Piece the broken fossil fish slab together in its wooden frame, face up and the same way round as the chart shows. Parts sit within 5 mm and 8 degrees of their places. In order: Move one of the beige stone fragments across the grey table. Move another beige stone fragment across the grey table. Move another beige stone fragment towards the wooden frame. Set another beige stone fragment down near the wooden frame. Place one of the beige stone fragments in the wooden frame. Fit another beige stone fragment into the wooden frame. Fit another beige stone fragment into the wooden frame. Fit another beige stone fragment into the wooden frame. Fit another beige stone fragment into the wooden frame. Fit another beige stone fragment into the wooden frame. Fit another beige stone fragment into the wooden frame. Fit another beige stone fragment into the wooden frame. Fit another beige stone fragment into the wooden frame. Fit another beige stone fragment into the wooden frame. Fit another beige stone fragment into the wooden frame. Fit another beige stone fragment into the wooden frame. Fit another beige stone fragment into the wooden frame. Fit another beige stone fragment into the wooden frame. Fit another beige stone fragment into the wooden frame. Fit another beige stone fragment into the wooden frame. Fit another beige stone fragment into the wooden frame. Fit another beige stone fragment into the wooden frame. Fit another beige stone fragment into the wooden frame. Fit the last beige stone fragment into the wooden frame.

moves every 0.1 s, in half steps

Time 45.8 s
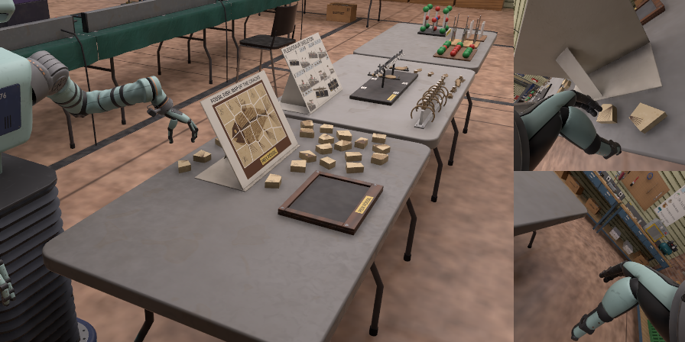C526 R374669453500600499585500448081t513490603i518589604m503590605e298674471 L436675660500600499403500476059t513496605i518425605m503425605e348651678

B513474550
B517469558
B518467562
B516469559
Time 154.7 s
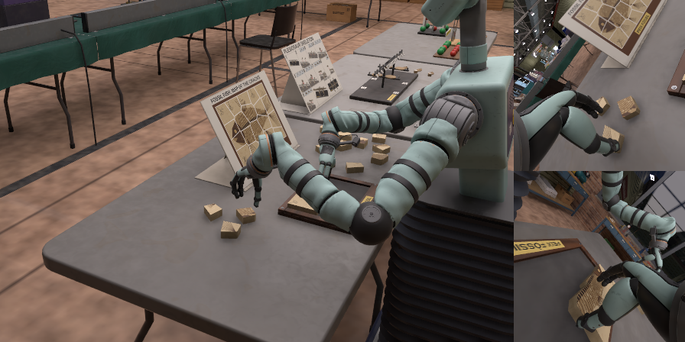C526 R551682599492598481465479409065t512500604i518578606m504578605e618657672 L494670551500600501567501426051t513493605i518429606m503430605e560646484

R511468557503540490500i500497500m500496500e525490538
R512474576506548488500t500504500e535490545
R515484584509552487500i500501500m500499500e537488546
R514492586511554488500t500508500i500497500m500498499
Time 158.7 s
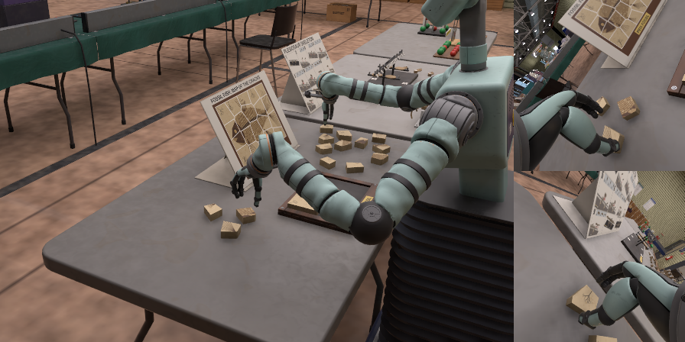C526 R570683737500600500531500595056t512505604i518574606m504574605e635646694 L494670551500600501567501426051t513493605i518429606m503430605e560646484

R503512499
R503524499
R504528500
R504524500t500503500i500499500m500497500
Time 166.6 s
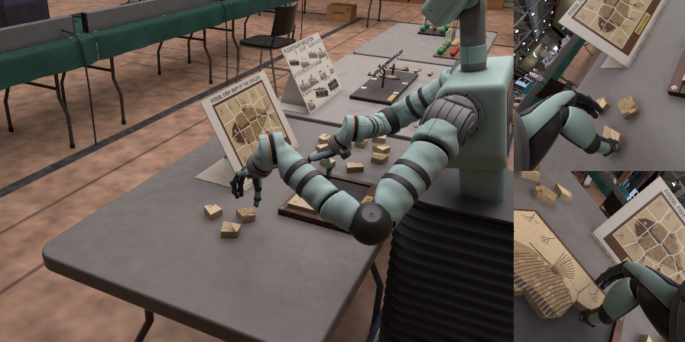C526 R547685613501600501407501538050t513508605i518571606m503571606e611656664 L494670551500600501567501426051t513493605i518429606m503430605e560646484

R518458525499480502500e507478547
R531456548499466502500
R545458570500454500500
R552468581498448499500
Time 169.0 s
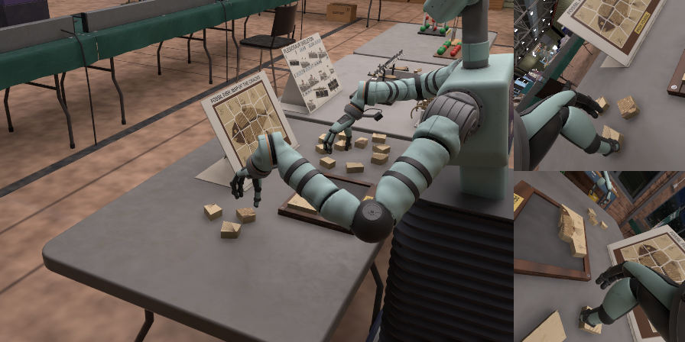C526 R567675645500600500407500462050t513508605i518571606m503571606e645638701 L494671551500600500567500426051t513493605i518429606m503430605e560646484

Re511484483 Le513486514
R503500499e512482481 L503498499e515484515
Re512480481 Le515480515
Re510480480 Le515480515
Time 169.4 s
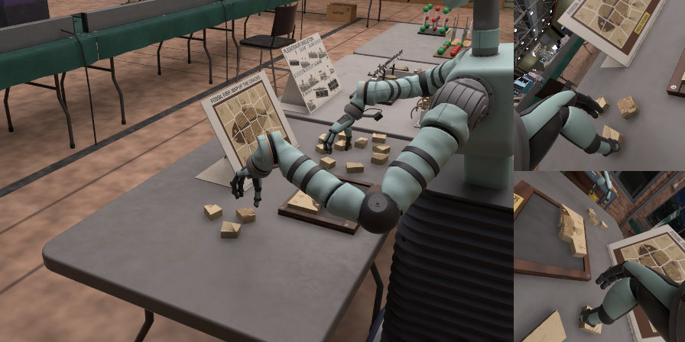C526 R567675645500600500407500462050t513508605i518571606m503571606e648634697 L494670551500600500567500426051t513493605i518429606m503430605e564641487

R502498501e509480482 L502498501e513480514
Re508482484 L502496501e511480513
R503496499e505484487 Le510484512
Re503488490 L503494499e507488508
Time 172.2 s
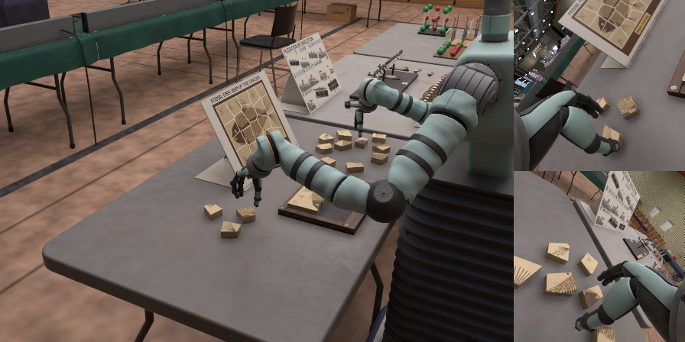C526 R592676693500600499505501600069t513498605i518580606m503580606e663654669 L495670551500600500567500426051t513493605i518429606m503430605e567637490

R525516547503556499500e460528434
R523520539501556498500e447526425
R519524528501554498500e445514440
R512520515501542498500
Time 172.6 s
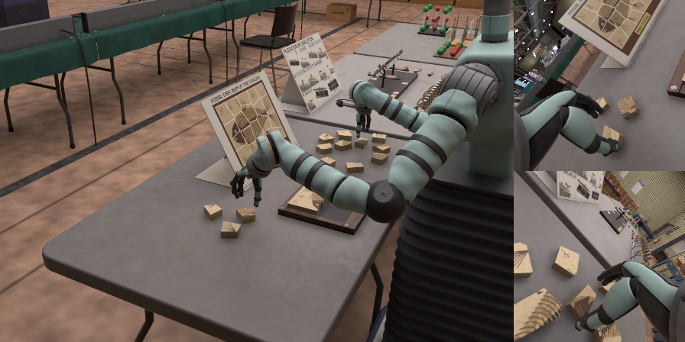C526 R597681702500600499549501587069t513498605i518580606m503580606e654659655 L494670551500600500567500426051t513493605i518429606m503430605e567637489

R505512507501528498500
R502504501502514501500
hold
hold
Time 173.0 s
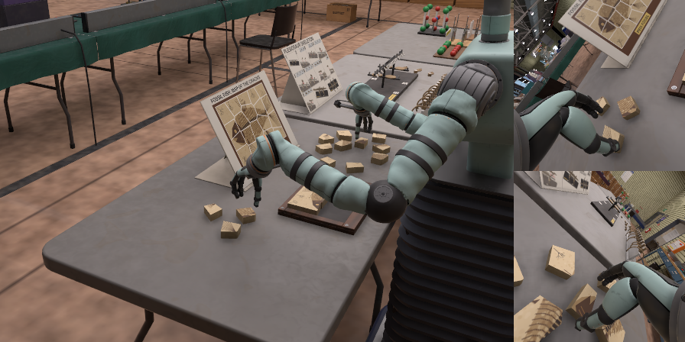C526 R598683702500600500557500582069t513498605i518580606m503580606e650659652 L494670551500600500567500426051t513493605i518429606m503430605e567637489

hold
R500512500
R499526502
R501528503
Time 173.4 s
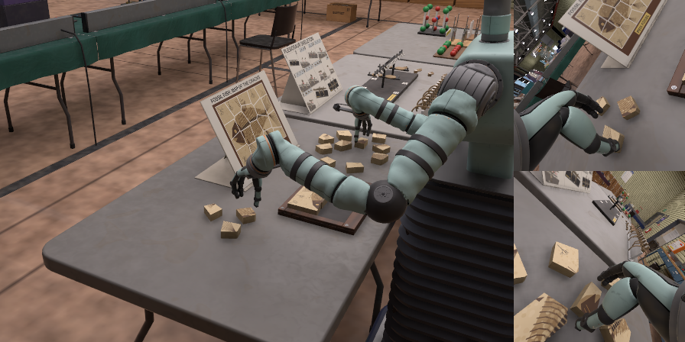C526 R597687703500600500557500582069t513498605i518580606m503580606e651659653 L494670551500600500567500426051t513493605i518429606m503430605e567637489

R504524502t500502500i500499500m500498500
R504514500t500508500i500493500m500492500
R503504499t500511500i500490500m500489500
R500500500t500511500i500490500m500489500
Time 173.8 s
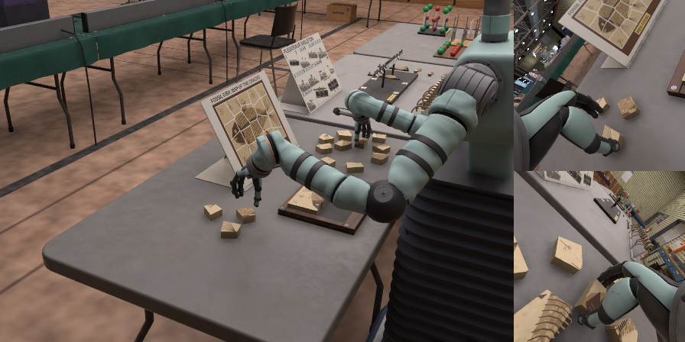C526 R598690703500600500557500582053t513506605i518572606m503572606e652659654 L495670551500600500567500426051t513493605i518429606m503430605e567637489

Rt500504500i500492500m500495500
Rt500499500i500501500m500499500
Rt500507500i500498500m500498499
Rt501515499i500494499m500496499
R503498499t501519498i500490499m500494499
R503496499i500490499
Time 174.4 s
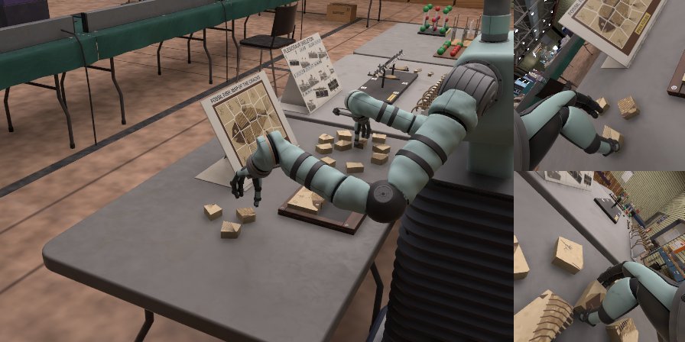C526 R597690703500600500557500582049t513508605i518570605m503570605e652659654 L494670551500600500567500426051t513493605i518429606m503430605e567637489

R502488501t501518498i500488499m500491499
R503476499500498500500
R499466488500490500500
R493458474500478500500t500519497e503502495
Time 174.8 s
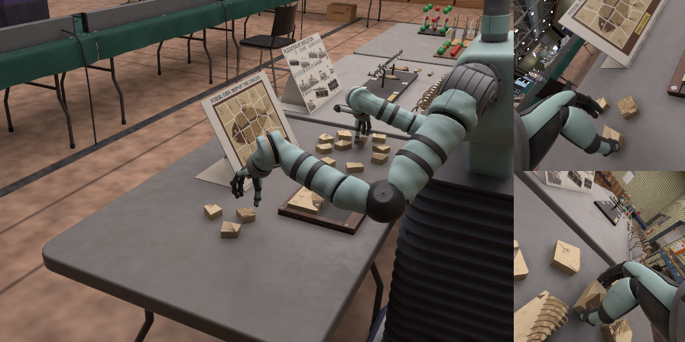C526 R597686702500600500554500584048t513509605i518570605m503570606e652659653 L494670551500600500567500426051t513493605i518429606m503430605e567637489

R485454451501462498500e512504495
R477456432501450498500e517506493
R473468421498444499500e522504498
R471480417497444501500
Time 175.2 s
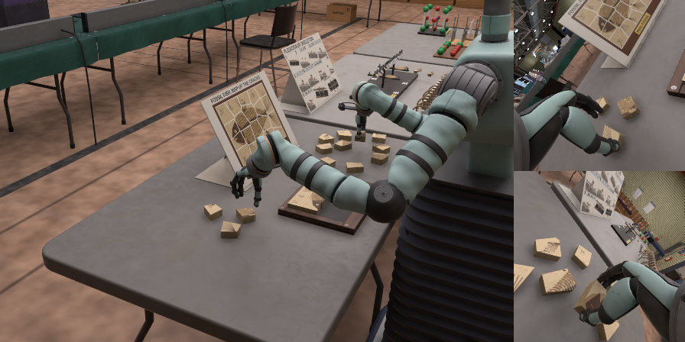C526 R592677688500600501522499598048t513509605i518570605m503570606e656660652 L494670551500600500567500426051t513493605i518429606m503430605e567637489

R472492415498444499500
R472496415498442499500e518496525
R472498415497442501500e513490536
R471498413497442501500e503488538
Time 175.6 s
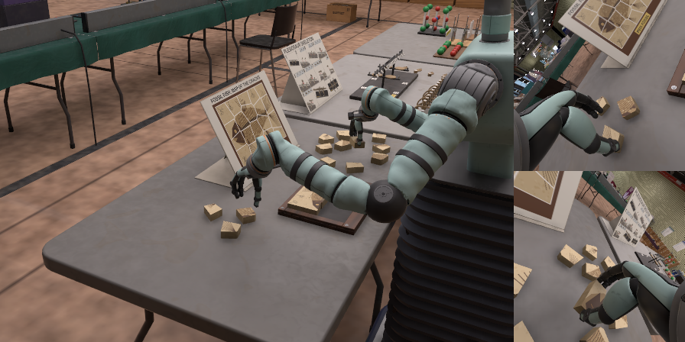C526 R585676669501600501478499598048t513509605i518570605m503570606e660659656 L494670551500600500567500426051t513493605i518429606m503430605e567636490

R471498413497442501500e492484537
R472498415497442501500e483482536
R472498415498442499500e476480537
R470498415498442499500e466478534
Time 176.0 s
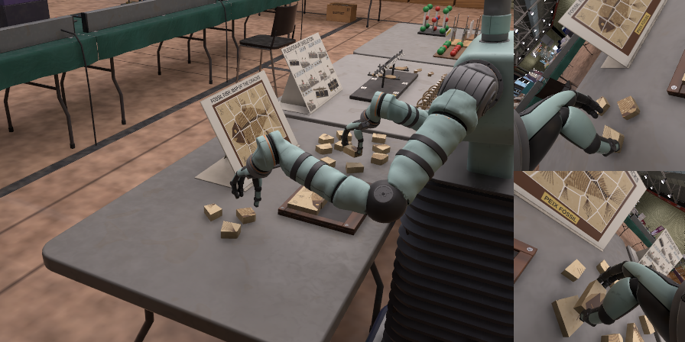C526 R579677650501600501439500579048t513509605i518570605m503570606e657656664 L494670551500600500567500426051t513493605i518429606m503430605e567637490

R470496415497442501500e461474532
R470496415497442501500e457474527
R472496415497442501500e452472523
R472498415497442501500e449472516
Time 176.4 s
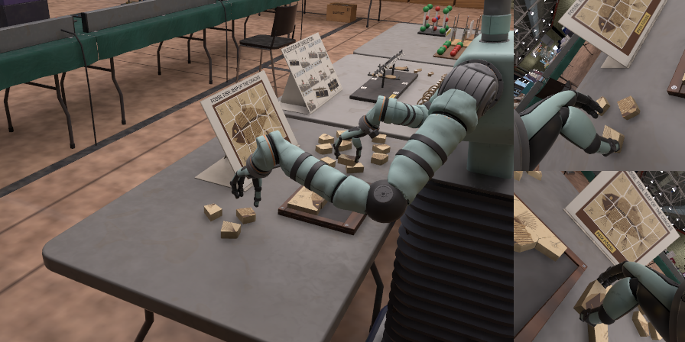C526 R572676631500600501411500545048t513509605i518570605m503570606e647650669 L494670551500600500567500426051t513493605i518429606m503430605e567636490

R470498415497442501500e445472510
R470496415497442501500e441470505
R472496415498442499500
R470496415497442501500
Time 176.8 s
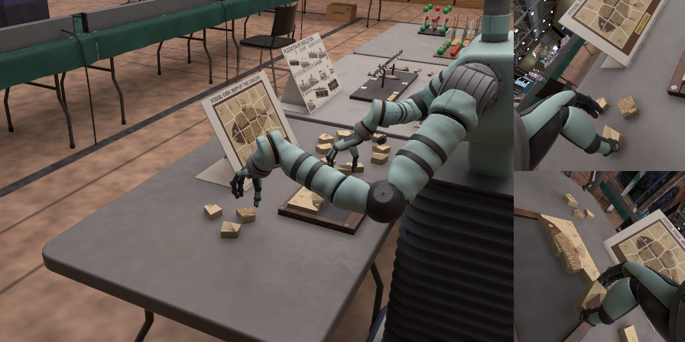C526 R566677614500600501400500509048t513509605i518570605m503570606e634645669 L494670551500600500567500426051t513493605i518429606m503430605e567637489

R470494415497442501500
R470494415497442501500
R470496415497442501500
R470496415497442501500
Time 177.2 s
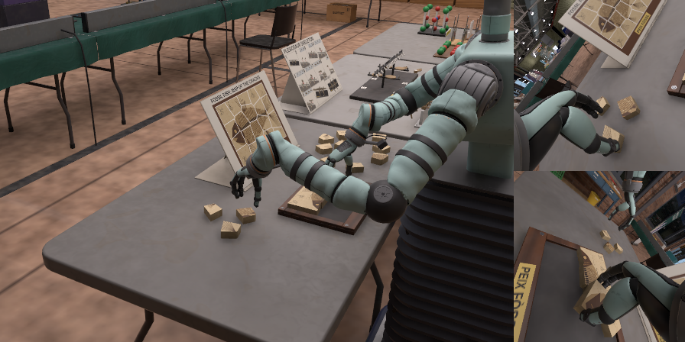C526 R559677593500600501408501460048t513509605i518570605m503570606e621638663 L494670551500600500567500426051t513493605i518429606m503430605e567637489

R469496416497444501500
R471498417497444501500
R473502423497442501500
R477506436497446501500
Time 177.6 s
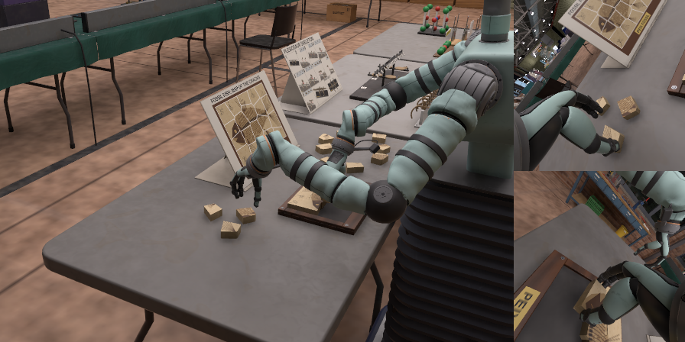C526 R553678576501600501430501429048t513509605i518570605m503570606e608630653 L494670551500600500567500426051t513493605i518429606m503430605e567637489

R484504458497458501500
R491500478499472502500
R497498492499486502500
hold
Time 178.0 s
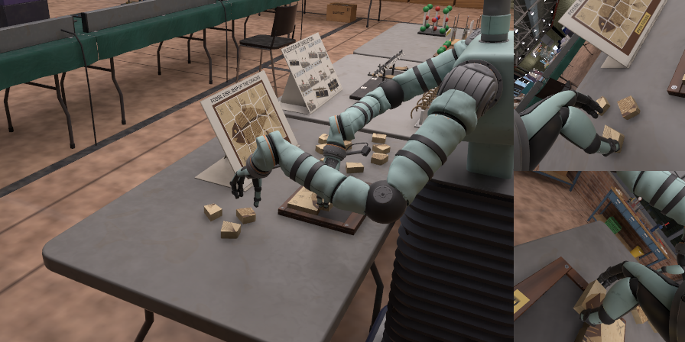C526 R550679568500600500453500412048t513509605i518570605m503570606e604627646 L494670551500600500567500426051t513493605i518429606m503430605e567637489

hold
hold
Rt502519497m501492498
hold
R502500501501500503500
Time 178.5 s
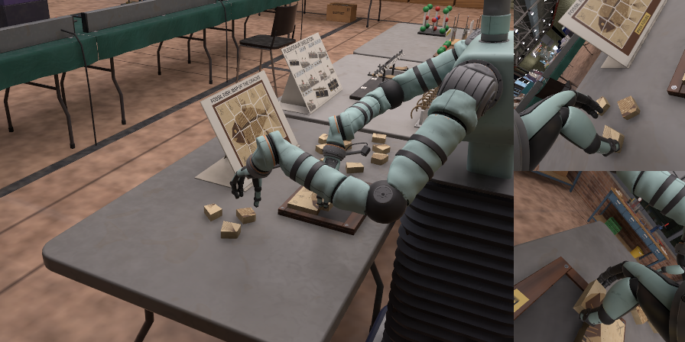C526 R550679568500600500453500412048t513509605i518570605m504570605e604627646 L494670551500600501567500426051t513493605i518429606m503430605e567637489

R502504501503498504500
R502510501
R502514501
R502510501
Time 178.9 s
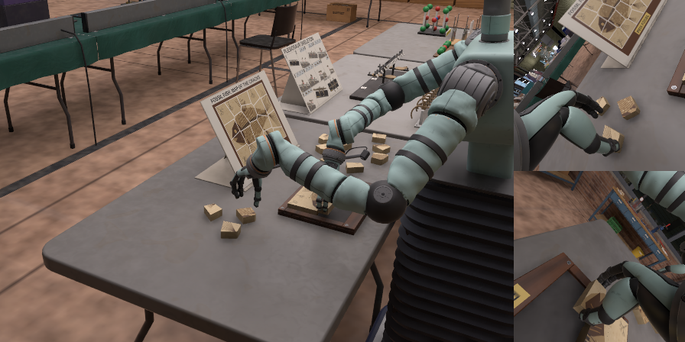C526 R549682568499600501454501411048t514509604i518570605m504570605e605628645 L494670551500600500567500426051t513493605i518429606m503430605e567637489

R504504502
hold
R504498505499500502500
R505502507490502506500
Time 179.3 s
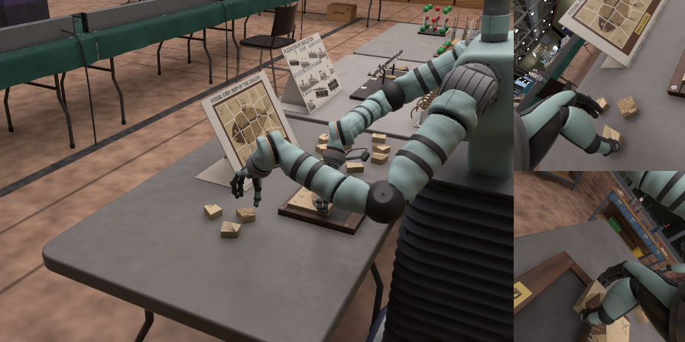C526 R550683569498600500454499411048t514509604i518570605m504570605e605629646 L494670551500600501567500426051t513493605i518429606m503430605e567637489

R504504509480502512500
R506506510477500513500
R507504508478500511500
R506502505482500509500
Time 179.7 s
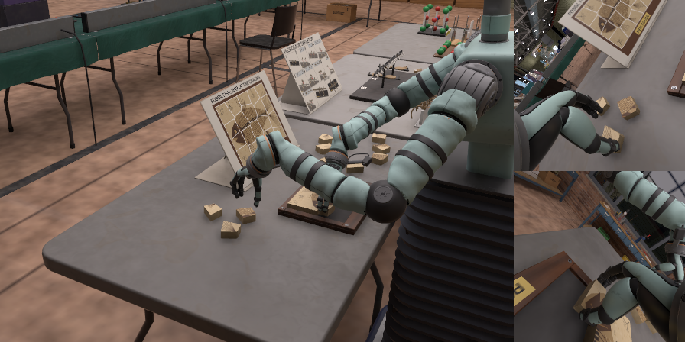C526 R550685570489598484454481413048t514509604i518570605m504570605e612635651 L494670551500600500567500426051t513493605i518429606m503430605e567637489

R504502505488500505500t500514499i499491499m500494499
Rt500505500i500497500m500498500
Rt500499500i500501500m500501500
Rt500499500i500502500m500502500
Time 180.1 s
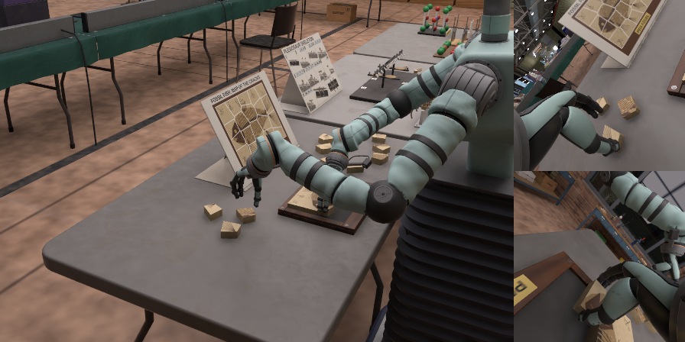C526 R550686570488597480454477414050t513507605i518570606m504570606e614637652 L494670551500600501567500426051t513493605i518429606m503430605e567637489

Rt500499500i500502500m500502500
Rt500498500i500502500m500503500
Rt500495500i500505500m500505500
Rt500495500i500505500m500505500
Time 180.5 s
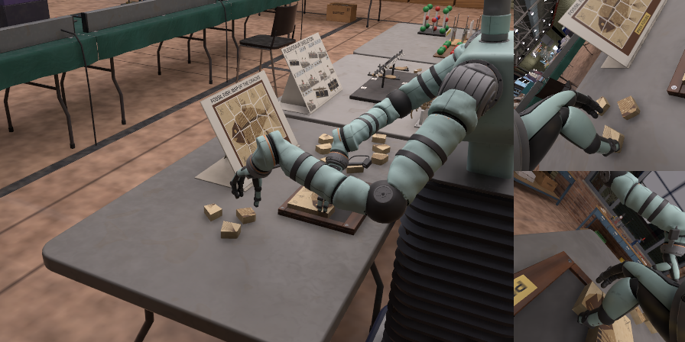C526 R550685570488597481454477414058t513504605i518575606m504575606e614637652 L494670551500600500567500426051t513493605i518429606m503430605e567637489

hold
hold
Rt499500500
R500496496
R498494490
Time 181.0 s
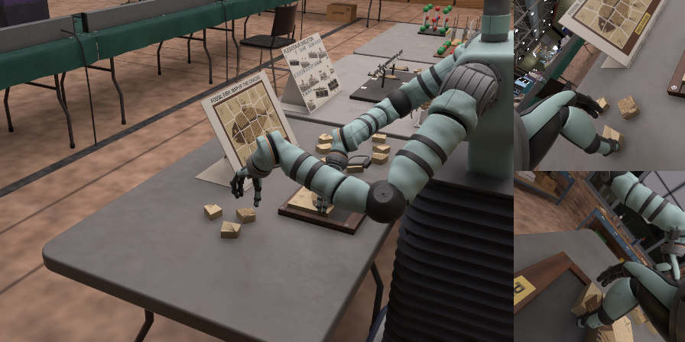C526 R550685569488597480454477414063t513502605i518577606m504577606e614637652 L494670551500600500567500426051t513493605i518429606m503430605e567637489

R498494490
R498496495
R499496497
hold
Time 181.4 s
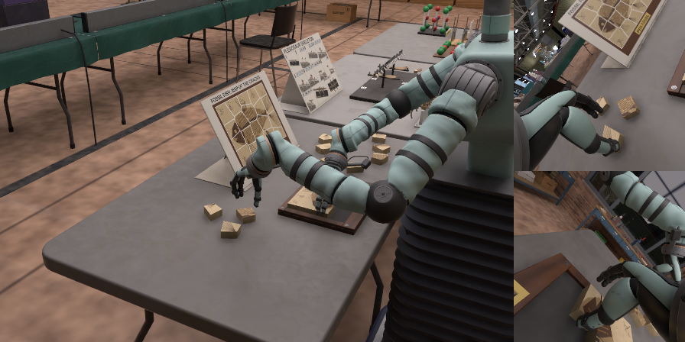C526 R549685568488597481454477414064t513501605i518577606m504577606e613637650 L494670551500600500567500426051t513493605i518429606m503430605e567637489

R504496502
R504496505
R504498505
hold
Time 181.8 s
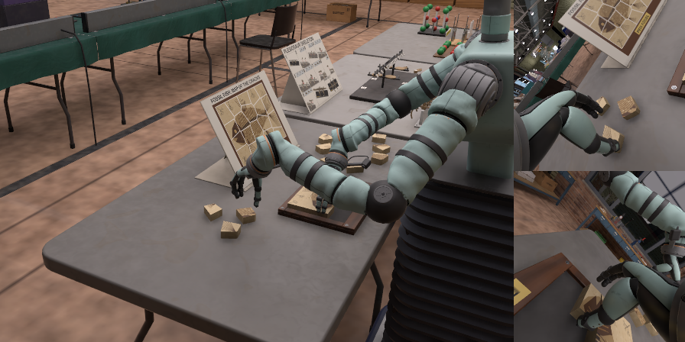C526 R549685569488597481454477414063t513501605i518577606m504577606e613637651 L494670551500600500567500426051t513493605i518429606m503430605e567637489

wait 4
R504494502
hold
hold
hold
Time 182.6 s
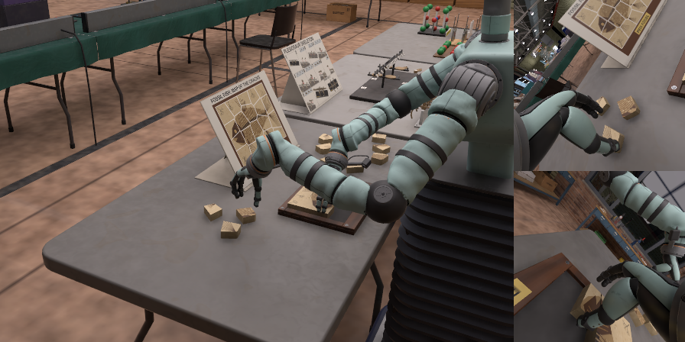C526 R549685569488597481454477414063t513501605i518577606m504577606e613637651 L494670551500600500567500426051t513493605i518429606m503430605e567637489

R502490501
R504480505500498500500
R513472518502494501500
R523466534506490501500t500502500i500498500m500498500
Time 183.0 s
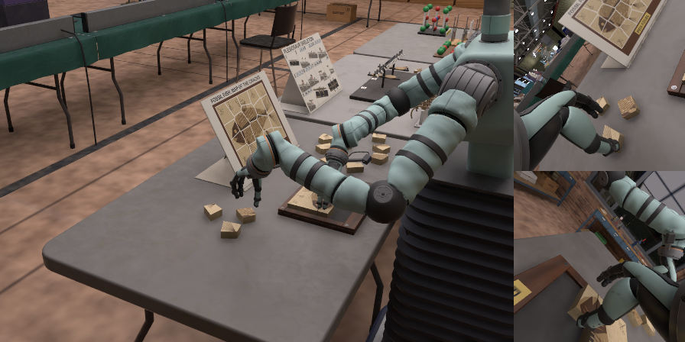C526 R550682571488597481456477413063t513501605i518577606m504577606e613635654 L494670551500600501567500426051t513493605i518429606m503430605e567637489

R533468558510484498500t500503500i500499500m500499500
R542474576512480495500t500509500i500495500m500497499
R549482584513480493500t500501500i500499500m500499500
R551492588513480493500t500507500i500495500m500497500
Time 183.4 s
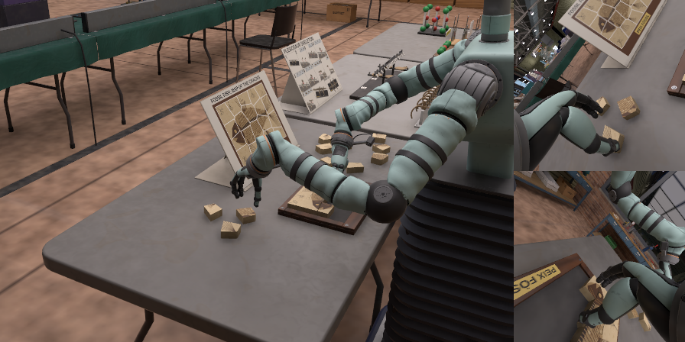C526 R558676586492599488467486407055t513507605i518574606m504575605e615629668 L494670551500600501567500426051t513493605i518429606m503430605e567637489

R551496588513478493500t500497500i500501500m499500500
R550498587514478491500m500501500
R551498589513478493500m500501500
R551498589510478494500
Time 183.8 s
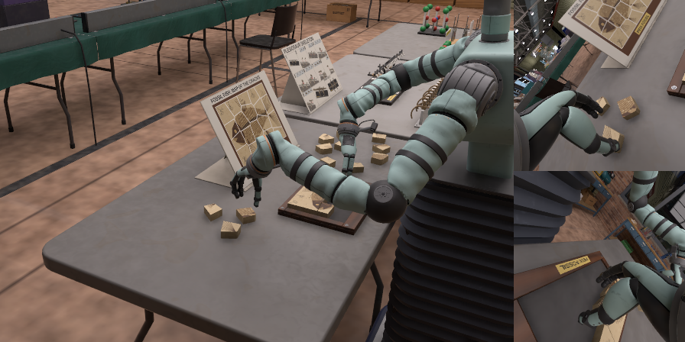C526 R569676606497600497482496402057t513505605i518574606m503575605e623622682 L494670551500600501567500426051t513493605i518429606m503430605e567637489

R551498589507480495500
R552498590505480496500
R552498590502478496500
R552500590501478498500
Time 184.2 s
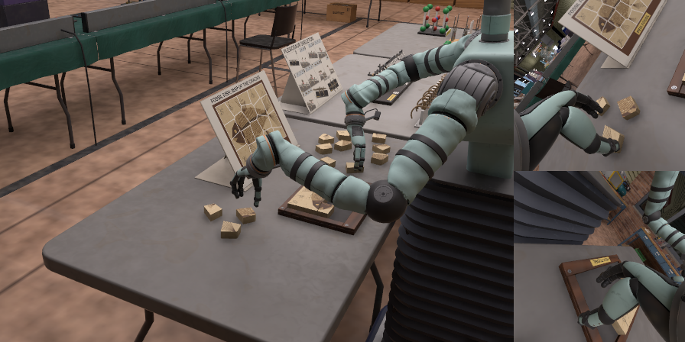C526 R580676625499600500498500400058t513504605i518574606m503575605e634618693 L494670551500600501567500426051t513493605i518429606m503430605e567637489

R551500589501478498500
R551498589501478498500
R551498589501480498500
R552500590501480498500
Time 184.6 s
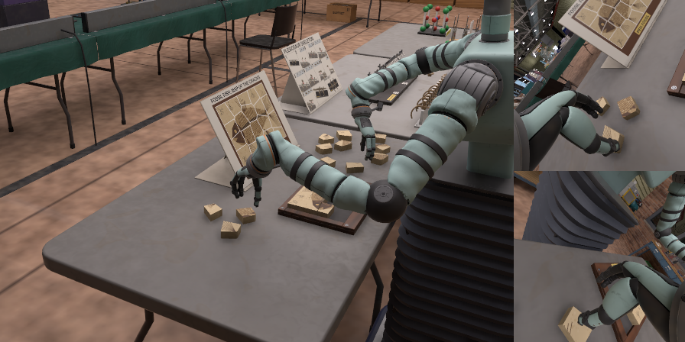C526 R591676645499600500514500401058t513504605i518574606m503575605e647613700 L494670551500600501567500426051t513493605i518429606m503430605e567637489

R551498592501480498500
R550498591501478498500
R551500589501478498500
R551502589501480498500
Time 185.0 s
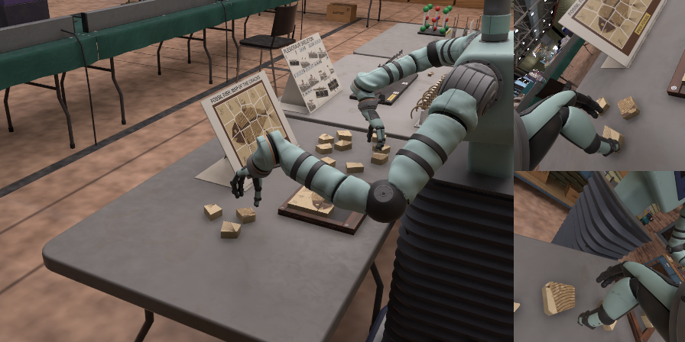C526 R602676665499600500529500404058t513504605i518574606m503575605e658607704 L495670551500600500567500426051t513493605i518429606m503430605e567637489

R551506589501480498500
R551514588501478498500
R544520575500478500500
R535522559500480500500
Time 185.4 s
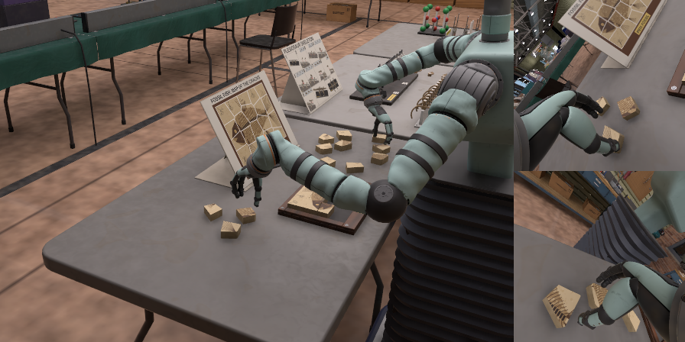C526 R612679683499600499544500410058t513504605i518574606m503575605e664605705 L495670551500600500567500426051t513493605i518429606m503430605e567637489

R522518536501486498500
R511512514503490499500
hold
hold
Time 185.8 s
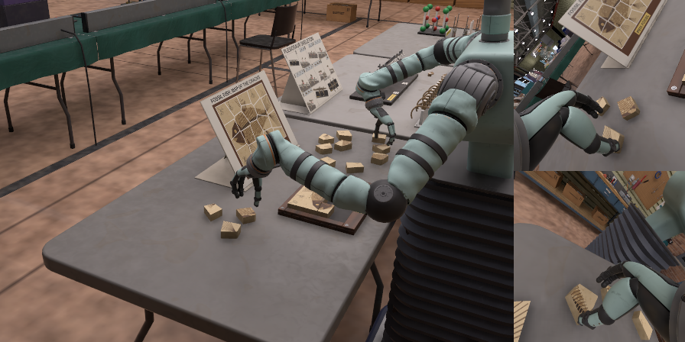C526 R614683688500600500551500414058t513504605i518574606m503575605e664606705 L495670551500600500567500426051t513493605i518429606m503430605e567637489

R503498499500500500500
hold
R500500500
R500510500
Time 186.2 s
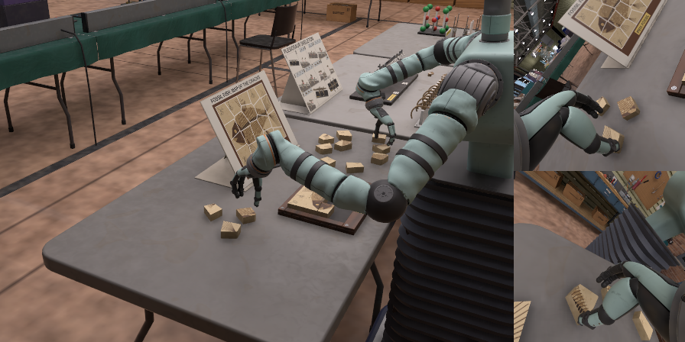C526 R614683689500600500551500414058t513504605i518574606m503575605e664606705 L495670551500600500567500426051t513493605i518429606m503430605e567637489

R502522501500498500500
R502528501
R502524501t500502500i500498500m500497500
R503514499t500508500i500492500m500492500
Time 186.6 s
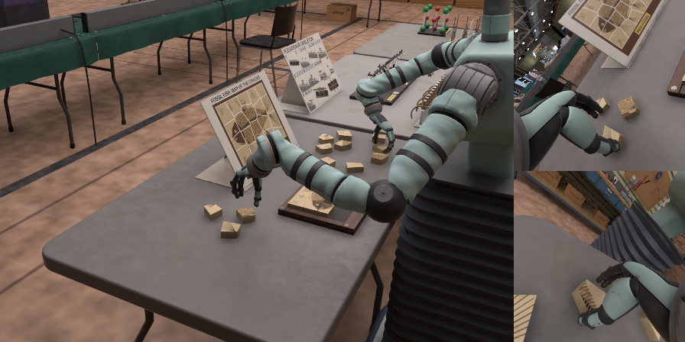C526 R614689689500600500552500415057t513504605i518574606m503574605e663610704 L495670551500600500567500426051t513493605i518429606m503430605e567637489

R501504498t500511500i500489500m500488500
R501500498t500511500i500489500m500489500
Rt500500499i500500499m500500499
Rt500505499i500499499m500500499
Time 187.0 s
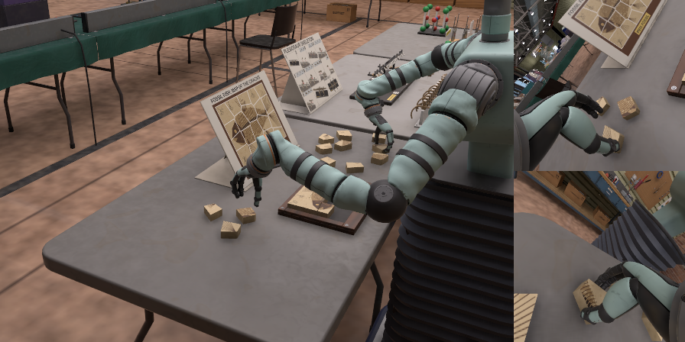C526 R614690689500600500552500415041t513511605i518564606m503566606e663611704 L495670551500600500567500426051t513493605i518429606m503430605e567637489

Rt501513498i499496499m500498499
Rt501515498i499492499m500496499
Rt501517497i500489499m500492499
Ri500488498m500490498
hold
R501498498t500517497
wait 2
